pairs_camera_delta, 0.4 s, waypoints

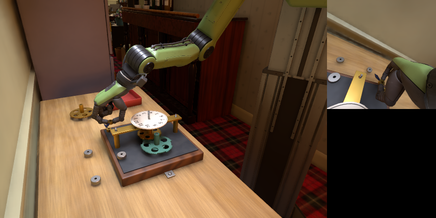R -168 47 689, -1 90 45, -99 6 -13, 4, tips 18 32 107, 18 58 108, 7 45 63, -10 43 56. Base. Camera 430, 1 -90 -44

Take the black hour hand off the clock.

position x=+0 y=+41 z=+20 rotation rx=+0.1 ry=-3.3 rz=-1.8 grip=-4 thumb thumb_x=+0 thumb_y=+2 thumb_z=-2 index index_x=+1 index_y=-6 index_z=-3 middle middle_x=+0 middle_y=+0 middle_z=+0 ring ring_x=+0 ring_y=+0 ring_z=+0 | base forward=+0 left=+0 turn_left=+0.0
